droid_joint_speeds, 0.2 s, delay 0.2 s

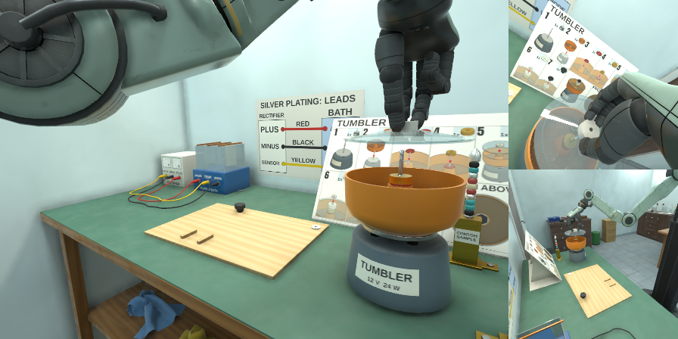R joints 18 38 89 13 -91 -19, 753 -147 266, 1 -1 -100, 99 10 1, 27, tips 19 30 148, 30 77 150, 8 77 149, -14 51 68. Torso joints 756. Camera 334 -336 272, 59 79 -18, 79 -61 -4

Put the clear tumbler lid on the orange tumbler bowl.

[0.00, -0.05, -0.06, 0.00, 0.10, -0.02, 0.89, 0.000, 0.000, 0.000, 0.000, 0.000, 0.000, 0.000, 0.000, 0.000, 0.000, 0.000, 0.000, 0.000]
